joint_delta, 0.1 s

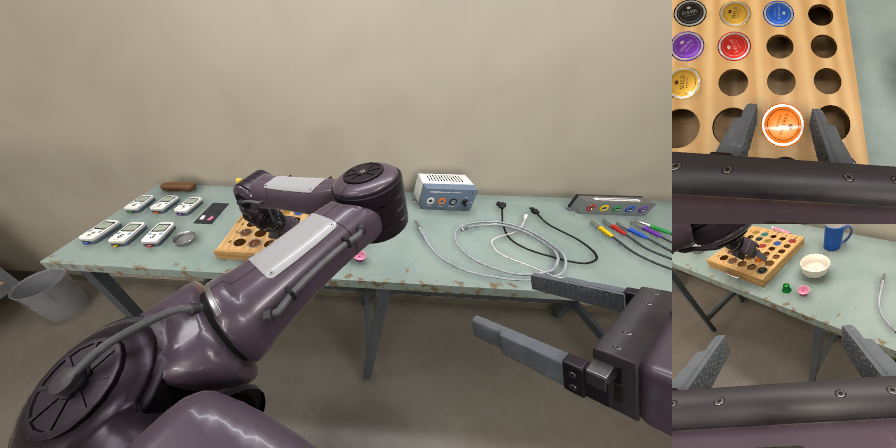R joints 73 57 -30 142 -67 12 -65, 367 -19 294, 33 80 -50, 92 -38 -1, 110. L joints 103 -12 105 110 60 -30 22, 490 535 53, 58 29 -77, 44 -90 0, 51. Torso joints 644. Camera 124 53 520, 63 49 -60, 61 -79 0

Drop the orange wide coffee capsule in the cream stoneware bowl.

L497500503499496496502500
